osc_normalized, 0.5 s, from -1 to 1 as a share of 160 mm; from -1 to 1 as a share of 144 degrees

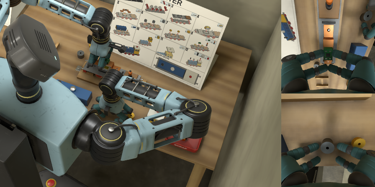R 313 -93 -2, 1 0 -100, 17 -99 1, 36, tips 19 -26 110, 19 26 111, -19 25 110, -19 -26 110. L 437 33 96, 0 0 -100, -98 -18 0, 12, tips 19 14 109, 19 -14 109, -19 -7 106, -19 7 105. Base. Camera -388 -540 1459, 48 24 -84, 52 -85 6

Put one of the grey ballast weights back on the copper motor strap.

[0.000, 0.000, 0.000, 0.000, 0.000, 0.000, 0.36, 0.000, 0.000, 0.000, 0.000, 0.000, 0.000, 0.000, 0.000, 0.000, 0.000, 0.000, 0.000, -0.002, -0.003, -0.053, 0.000, 0.000, 0.000, 1.00, 0.000, 0.000, 0.000, 0.000, 0.000, 0.000, 0.000, 0.000, 0.000, 0.000, 0.000, 0.000, 0.000, 0.000, 0.000]
